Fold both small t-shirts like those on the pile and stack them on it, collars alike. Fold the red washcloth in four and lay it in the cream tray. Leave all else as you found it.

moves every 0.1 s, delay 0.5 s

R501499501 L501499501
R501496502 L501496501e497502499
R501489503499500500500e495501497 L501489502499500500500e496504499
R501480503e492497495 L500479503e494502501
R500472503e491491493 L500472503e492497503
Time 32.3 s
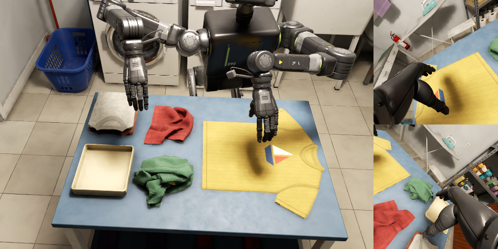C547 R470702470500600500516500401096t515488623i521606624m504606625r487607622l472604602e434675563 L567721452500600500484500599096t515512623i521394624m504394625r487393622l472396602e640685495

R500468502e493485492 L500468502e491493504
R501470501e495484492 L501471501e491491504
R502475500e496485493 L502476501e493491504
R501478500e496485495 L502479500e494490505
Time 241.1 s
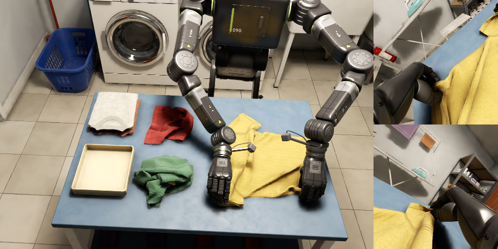C547 R538754400495572431487431429000t515542625i522552626m504550627r488547622l472549609e503700508 L607757412500600500512500599023t515473624i521435626m504434625r488435622l473430610e658689496

Lt500496500i500507500m500505500r500506499l500506500
Lt500495500i500507499m500505500r500506499l500506500
Lt500495500i500507499m500505500r500506500l500506500
Lt500495500i500506499m500505500r500505500l500506500
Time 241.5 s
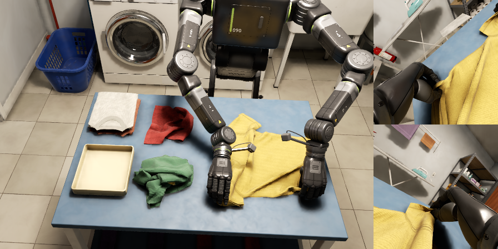C547 R538754400495572431487431429000t515542625i522552626m504550627r488547622l472549609e503700508 L607757412500600500512500599012t515468624i521442626m504441625r488443622l472438610e658689496

Lt500494500m500506500r500504500l500506499
Lt500493499m500506499l500505499
Lt501487496i499507497m500504498
Lt503469487i498517493m501508496
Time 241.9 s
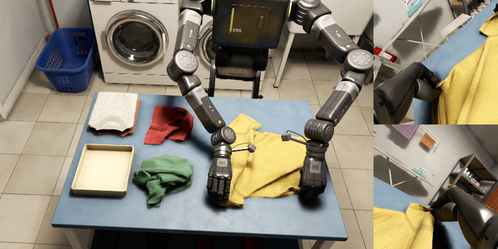C547 R538754400495572431487431429000t515542625i522552626m504550627r488547622l472549609e503700508 L607757412500600500512500599002t515465625i521449626m504446626r487449622l472444610e658689496

Lt506455475i496525487m502512493
Lt507451470i497528485m502513492
hold
Lt507451470
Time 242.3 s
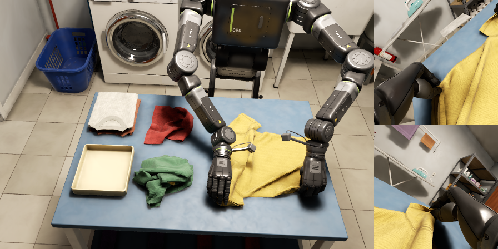C547 R538754400495572431487431429000t515542625i522552626m504550627r488547622l472549609e503700508 L607757412500600500512500599000t515464626i521450625m503450626r487453622l472451609e658689496

hold
Lm503511494
hold
hold
hold
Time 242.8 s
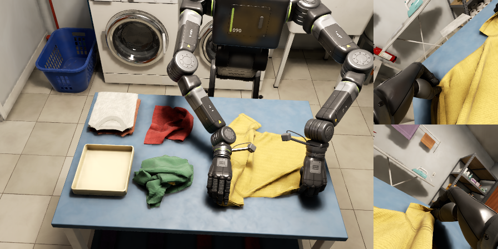C547 R538754400495572431487431429000t515542625i522552626m504550627r488547622l472549609e503700508 L607757412500600500512500599000t515463625i521449626m503453624r487453622l472451609e658689496

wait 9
L500497500499500500500
L501496499498500500500
L503493498497501500500
L505491496497501500500i496529484
L507489494495501500500
L507489493494501501500
L508490492493502501500
L510491491492502501500
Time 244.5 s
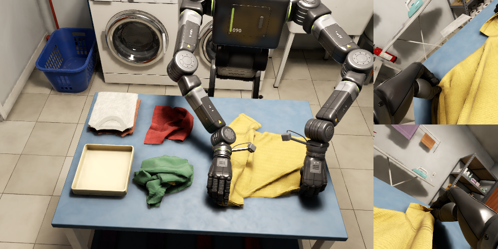C547 R538754400495572431487431429000t515542625i522552626m504550627r488547622l472549609e503700508 L607757411500600499513501599000t516463625i521449626m503453625r487453622l472451609e658688497

L511494491491502501500
L510496491490502502500
L510497491490503502500
L510497491490503502500
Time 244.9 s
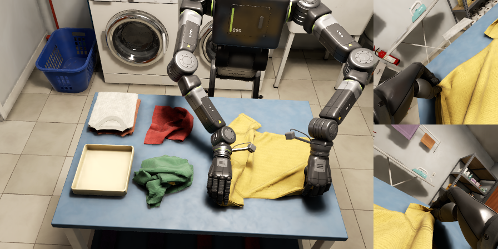C547 R538754400495572431487431429000t515542625i522552626m504550627r488547622l472549609e503700508 L610753408499600491515509599000t516462625i522449626m503453625r487453622l472451609e661688498

L510497492491502502500
L509498493492502501500
L506499495493501501500
L503498497495501501500
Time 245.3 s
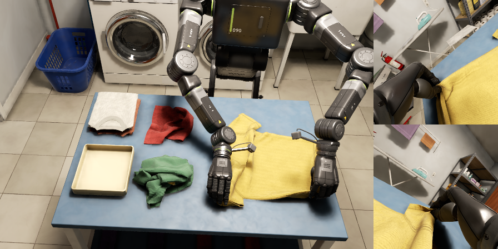C547 R538754400495572431487431429000t515542625i522552626m504550627r488547622l472549609e503700508 L614751404496598480517520597000t516462625i522449626m503453625r487453622l472451609e665689500

L502498499
hold
L500499501
hold
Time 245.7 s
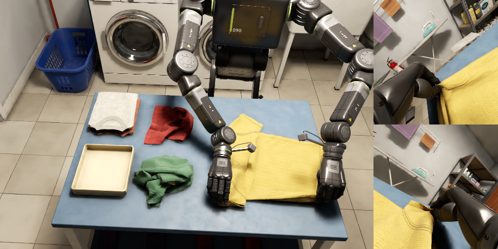C547 R538754400495572431487431429000t515542625i522552626m504550627r488547622l472549609e503700508 L618751400494595470519531593000t516462625i522449626m503453625r487453622l472451609e667692502

hold
hold
hold
hold
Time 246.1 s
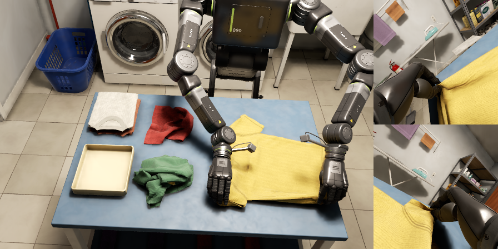C547 R538754400495572431487431429000t515543624i522552626m504550627r488547622l472549609e503700508 L618751399493594467520534592000t516462625i522449626m503453625r487453622l472451609e667693502

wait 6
R500495502500501500500 L499498500
R501492502501501500500 L498497498
R501487503501501500500 L498495497499501500500e496495496
R501484504502501500500 L498494497
R503480506503502500500 L498493496499501500500
R504476507504502500500 L497492496499501500500
R505475509505502500500e494479497 L498493497499501500500
R504475510505503500500e495479497 L498493499499501500500
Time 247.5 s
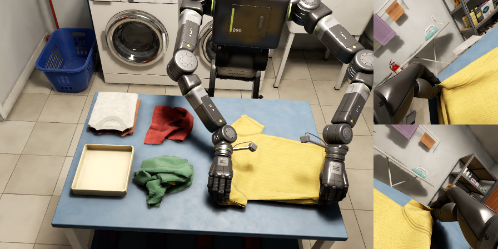C547 R539751400494572431487431429000t515543624i522552626m504550627r488547622l472549609e502698508 L618750398492594467520534592000t516462625i522449626m503453625r487453622l472451609e667692501

R505476511504503500500e495480498 L499493500499501500500
R505477512505502500500e495482498 L499493500498501500500
R506477513505502500500e496482499 L500492501498501500500
R506477514505502500500e497482499 L499491502498501501500
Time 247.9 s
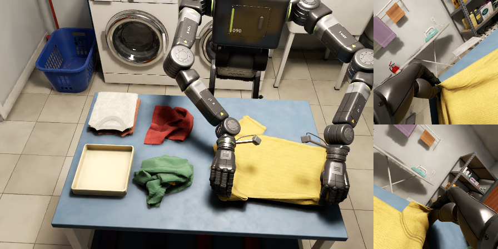C547 R540742403492576436485436425000t515543624i522552626m504550627r488547622l472549609e499692507 L618748396492593465521536591000t516462625i522449626m503453625r487453622l472451609e665690500

R507480515505502500500 L500492504
R506481516505502500500 L500493506498501500500
R507482517505502499500 L501493509498501500500
R507482519505502499500 L502494512
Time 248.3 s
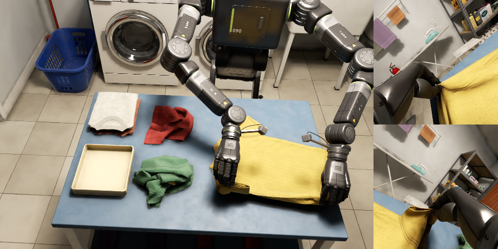C547 R543734408490580441482440422000t515543624i522552626m504550627r488547622l472549609e496684506 L618746395491593464522537590000t516462625i522449626m503453625r487453622l472451609e666690500

R507484520505502500500 L503495514498501501500
R507485520505502500500 L503495514
R506488518504502500500e501488500 L503496514
R505490516504501500500 L502495512499500500500
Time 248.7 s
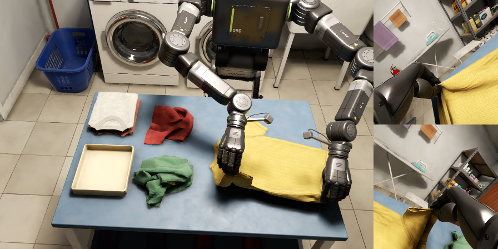C547 R546727414489584447479446419000t515543624i522552626m504550627r488547622l472549609e495678506 L618743397490592462523540589000t516462625i522448626m503453625r487453622l472451609e669690502

R503493512503501500500 L501496510
R502495509t507544471 L500497508499500500500
R500497506 L500498505
hold
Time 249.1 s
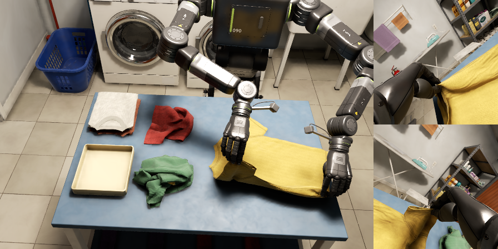C547 R548723421488587452477450416000t515543624i522552626m504550627r488547622l472549609e494674506 L619742402489591460523541588000t516462625i522448626m503453625r487453622l472451609e674691506

hold
L499498501
hold
R500499502
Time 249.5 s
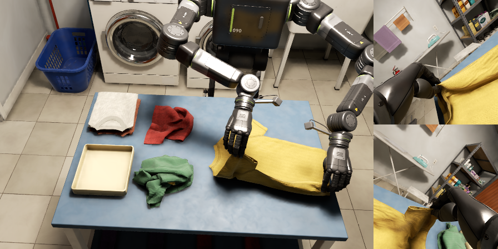C547 R550721424488588454477452415000t515543624i522552626m504550627r488547622l472549609e494671507 L620741405489591459523542588000t516462625i522448626m503453625r487453622l472451609e677691508

R501500504 L500499503
R503502508500501500500 L500500504499501500500
R504505511 L501501505
R506507514499501500500 L501502506498501501500
R506509517499502500500 L501503507498502501500
R507511519e507504498 L501504507
R507512520499502501500 L501503507498502500500
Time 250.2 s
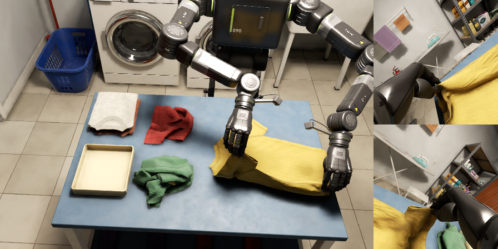C547 R550722425487588454476452415000t515543624i522552626m504550627r488547622l472549609e494672507 L620742405489591459524542587000t516462625i522448626m503453625r487453622l472451609e677691508

R507512519 L501505508498501500500
R507513519499501500500 L501505508498501500500
R506512517498500500500 L501504507498500501500
R506514518 L502504507497500501500
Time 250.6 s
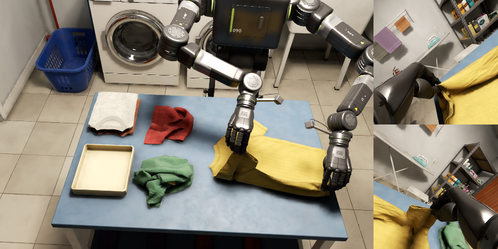C547 R552725430487588454475452416000t515543624i522552626m504550627r488547622l472549609e495674506 L621743407487590458525544586000t516462625i522448626m503453625r487453622l472451609e679693510

R506514517498500501500 L502505507
R506515517 L501505507497500501500
R506515516498500501500e508509499 L500505507
R504516516e508509499 L501506507497500501500
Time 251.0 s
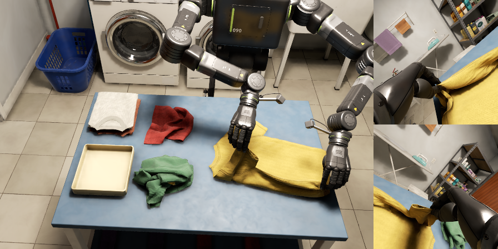C547 R556731438485587452474450417000t515543624i522552626m504550627r488547622l472549609e497677506 L621745409486588455526547584000t516462625i522448626m503453625r487453622l472451609e681696513

R505517516498500500500e509511499 L501505506
R504517516498501500500 L501506507497500500500
R505516515498500501500 L501505507497500501500
R504517514498500501500 L501506507497500501500
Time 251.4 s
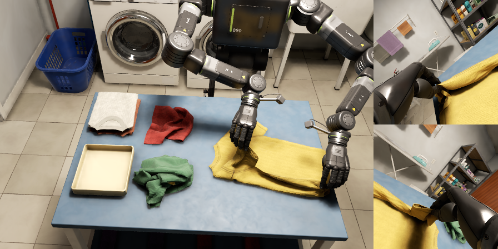C547 R558736443485585450475448418000t515543624i522552626m504550627r488547622l472549609e499681505 L622747411485587453525550583000t516462625i522448626m503453625r487453622l472451609e682700516

R504518514 L501506506498500501500
R504519514498500500500 L501506506498500500500
R503517512 L501505506498500500500
R503515511e509510501 L500505505497500501500
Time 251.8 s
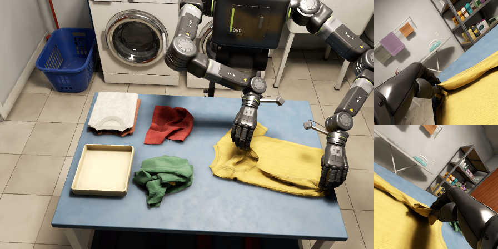C547 R560743449484584448475446420000t515543624i522552626m504550627r488547622l472549609e502685505 L623750414484585449525553581000t516462625i522448626m503453625r487453622l472451609e683704519

R503511508499500500500 L500503504
R502508506 L499502504
R500505504 L500501503
L499500502
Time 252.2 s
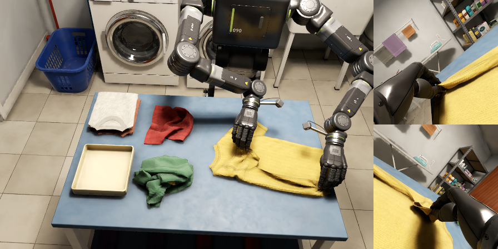C547 R562751454483582446476443421000t515543624i522552626m504550627r488547622l472549609e505692506 L624753416484583447525555580000t516462625i522448626m503453625r487453622l472451609e684708522

hold
hold
hold
R499499500 L499498500
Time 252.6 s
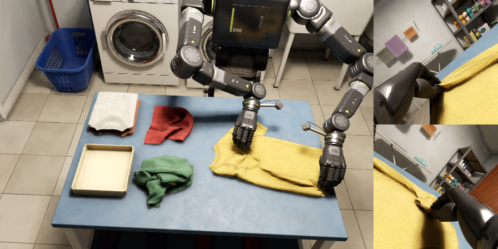C547 R563755456483582445476443422000t515543624i522552626m504550627r488547622l472549609e507694506 L624754417483582445524557578000t516462625i522448626m503453625r487453622l472451609e683711524

R498499499
R496498498 L499499499
R495498497 L499499498
R494498495 L499498497
R494499494 L499498497
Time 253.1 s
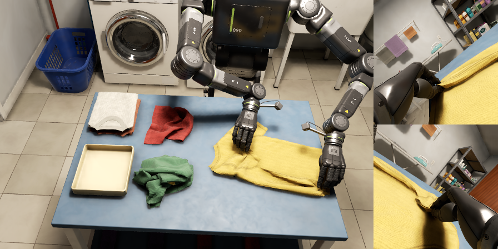C547 R563755456483582445476443422000t515543624i522552626m504550627r488547622l472549609e507694506 L624754417483582445524557578000t516462625i522448626m503453625r487453622l472451609e683711524

R494499494 L499498498
R495498496 L499499498
R496498497 L499498499
L499498499
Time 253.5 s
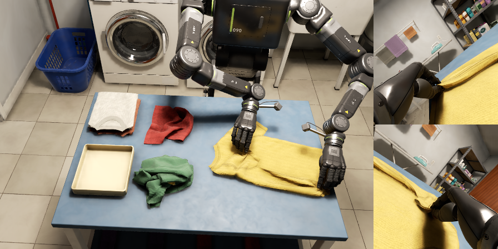C547 R562755455483582445476443422000t515543624i522552626m504550627r488547622l472549609e506694506 L624754416483582445524557578000t516462625i522448626m503453625r487453622l472451609e683711523

R498499499
hold
hold
hold
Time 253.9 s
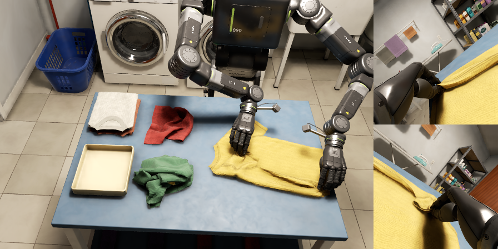C547 R560754453483582445476443422000t515543624i522552626m504550627r488547622l472549609e504693506 L624754414483582446524557578000t516462625i522448626m503453625r487453622l472451609e682711522

hold
hold
R500496502 L500496502
R500494503t505537478i497478489m501488493r500503500l499503501 L500494503t505459477i496524488m502507495r500497500l500497501
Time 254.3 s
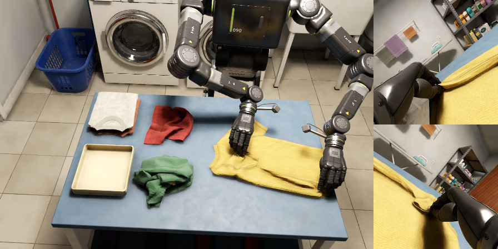C547 R560754452483582445476443422000t515543624i522552626m504550627r488547622l472549609e504693506 L624754414483582445524557578000t516462625i522448626m503453625r487453622l472451609e682711522

R500494503t502514492i498495496m500502497r499512501l499508501 L500494503t501482492i499506497m501494499r499488501l499489501
Rt500489499i499513500m500511497r500517501l499519501 L499496502t499507499i499491499m500488500r499483501l499482501
R499498501t500482500i499514499m501516499r500517500l500515500 Lt498514500i499484500m499483501r500483500l500486500e501497498
Rt501478502i500514499m501516500e503497499 Lt498518500i498483499m499482501r501489499
Rt500488501i500507499m500509500l501506499 Lt499510500i499491499m500490500l501495499
Rt500497500i500502500m500502500 Lt500503500i500499499m500497500
Rt500501500r500501500
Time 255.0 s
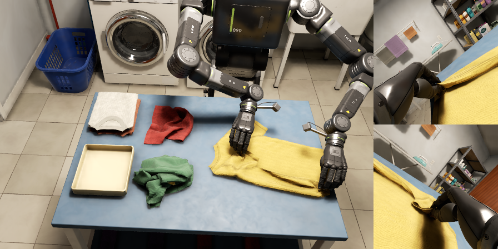C547 R560753453483582445476443422000t514543622i521557626m503555625r487558622l471558610e504693506 L624753415483582445524557578000t516460624i522445626m504447624r487442622l471441610e683710522

Lt500499500
Ri500499500 Lt500499500
hold
hold
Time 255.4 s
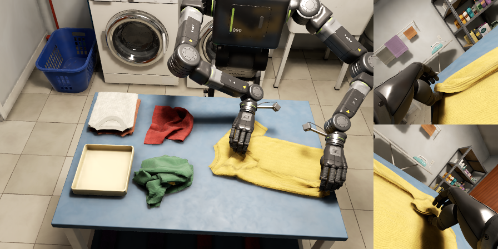C547 R560753453483582445476443422028t515525624i521568625m504568625r487568622l472571609e504692506 L624753415483582445524557578028t515475624i521432625m504432625r488432621l472430609e683709522

R500496504501499500500t500496500i500504500m500504500r500504500l500504500 L500496504t500504500i500496500m500496500r500496500l500495500
R501493507502498499500 L501493507502500499500
R502489511504496499500t500497500 L503489511504500498500
R502488515505494499500 L503486514505500498500
R503485519507491498500 L504485518507500498500
R505484522509489498500 L504484521508500498500
R505483522510487498500e481479502 L505484521508500497500
